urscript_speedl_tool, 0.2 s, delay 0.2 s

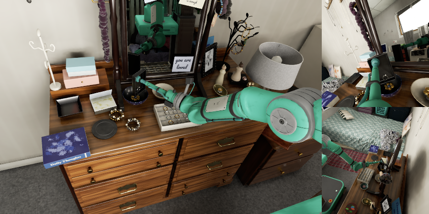R -52 590 756, -82 2 58, 57 20 80, 0. Camera 739, 6 71 71, 100 -9 0

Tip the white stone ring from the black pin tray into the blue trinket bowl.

speedl(in_tool([0.007, 0.004, 0.005, 0.07, 0.34, 0.02]), a=5)
rq_move(255)
